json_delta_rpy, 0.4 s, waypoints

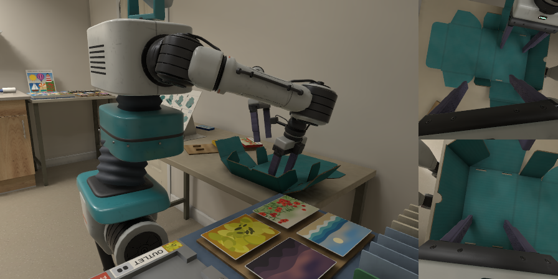R 515 -113 17, -4 25 -97, 99 14 0, 92. L 584 53 124, 2 -22 -98, -90 -43 8, 122. Base. Camera -242 -797 415, 53 81 -26, 84 -54 2

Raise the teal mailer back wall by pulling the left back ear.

{"right": {"position": {"x": -2.2, "y": -0.5, "z": -12.6}, "rotation": {"roll": 0.0, "pitch": 0.2, "yaw": 0.2}}, "left": {"position": {"x": -2.7, "y": 11.6, "z": -57.1}, "rotation": {"roll": 1.7, "pitch": -3.8, "yaw": -16.6}}, "base": {"forward": 0.0, "left": 0.1, "turn_left": 0.0}}
